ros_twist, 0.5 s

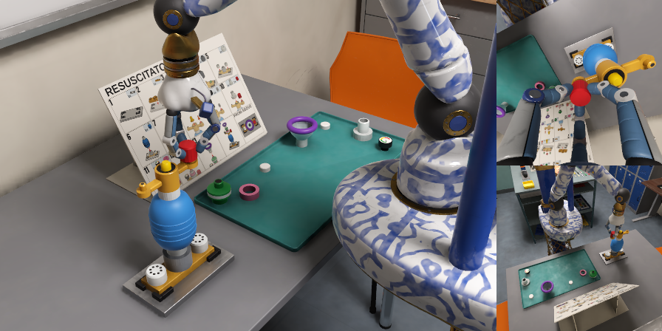R 429 267 277, 2 1 -100, 78 62 2, 26, tips 0 -19 145, 19 12 145, -18 11 145. Base. Camera -248 896 833, 54 -64 -55, -78 -63 -3

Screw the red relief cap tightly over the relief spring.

twist: {linear: {x: -0.002, y: 0.003, z: -0.001}, angular: {x: 0.02, y: 0.02, z: -2.06}}
gripper: {position: 0.011}
thumb: {thumb_x: 0.000, thumb_y: 0.000, thumb_z: 0.000}
index: {index_x: 0.000, index_y: 0.000, index_z: 0.000}
middle: {middle_x: 0.000, middle_y: 0.000, middle_z: 0.000}
cmd_vel: {linear: {x: 0.000, y: 0.000}, angular: {z: 0.000}}
